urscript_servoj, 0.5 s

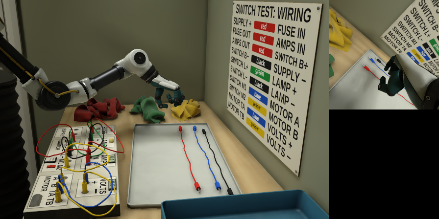R joints 30 19 79 -10 -73 30, 579 -453 105, 3 -15 -99, 80 -58 12, 10, tips 18 29 106, 17 65 108, 7 44 74, -10 40 66, -22 39 59. Torso joints 348. Base. Camera -280 -1316 503, 66 69 -31, 72 -69 0
servoj([0.5319, 0.3296, 1.3765, -0.1758, -1.2704, 0.5317])
rq_move(228)
set_thumb([0.018, 0.029, 0.106])
set_index([0.017, 0.065, 0.108])
set_middle([0.007, 0.044, 0.074])
set_ring([-0.010, 0.040, 0.066])
set_little([-0.022, 0.039, 0.059])
set_torso([0.348])
set_base([0.000, 0.000, 0.0000])

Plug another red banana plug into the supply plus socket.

servoj([0.6729, 0.3198, 0.9982, -0.1325, -1.1168, 0.7833])
set_thumb([0.017, 0.029, 0.106])
set_little([-0.021, 0.039, 0.059])
set_base([0.000, 0.000, 0.0006])
